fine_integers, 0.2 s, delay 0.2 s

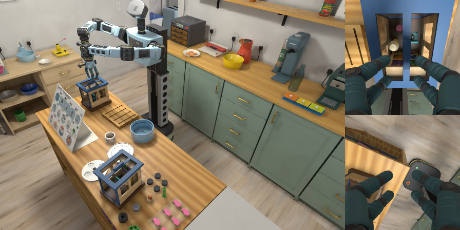R 416 -280 281, 0 0 -100, -90 -43 0, 28, tips 18 -22 131, 19 22 131, -19 22 131, -19 -22 131. L 513 -31 255, 1 1 -100, 4 -100 -1, 36, tips 18 26 132, 19 -26 131, -19 -26 131, -19 27 131. Base. Camera 1090 1440 1100, -54 -55 -63, -73 68 4
41558,-27963,28105,26513,-16745,2,2787,1818,-2218,13137,1857,2189,13149,-1857,2200,13144,-1857,-2243,13133,51321,-3088,25491,-31331,-634,-139,3604,1820,2620,13150,1857,-2604,13113,-1857,-2587,13107,-1857,2668,13144,0,0,0

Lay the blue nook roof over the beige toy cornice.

41515,-27897,28142,26501,-16738,24,2810,1815,-2222,13134,1857,2252,13140,-1857,2246,13135,-1857,-2302,13133,42992,2101,30545,-31321,-632,-87,3629,1861,2590,13162,1857,-2593,13106,-1857,-2622,13163,-1857,2694,13132,1,2,-2
